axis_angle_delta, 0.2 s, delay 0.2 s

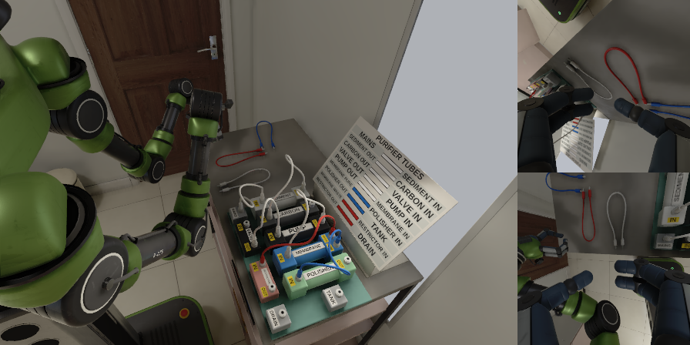R 441 278 1168, 19 30 -93, 2 -95 -30, 27, tips 0 -22 129, 12 22 130, -12 21 130. L 498 497 986, 20 -57 -80, 67 67 -31, 26, tips 0 22 129, 12 -21 130, -12 -21 131. Base. Camera 249 -513 1757, 30 65 -70, 91 -41 1

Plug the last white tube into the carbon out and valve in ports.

right position: -0.8 0.7 0.2; rotation: -0.58 -0.80 0.15 0.5; gripper: 2.7; thumb: 0.0 -0.1 0.0; index: 0.0 0.0 0.0; middle: 0.0 0.0 0.0
left position: -0.6 0.6 0.1; rotation: -0.61 -0.77 0.19 0.5; gripper: 2.6; thumb: 0.0 0.0 0.0; index: 0.0 0.0 0.0; middle: 0.0 0.0 0.0
base: -0.1 0.1 0.1
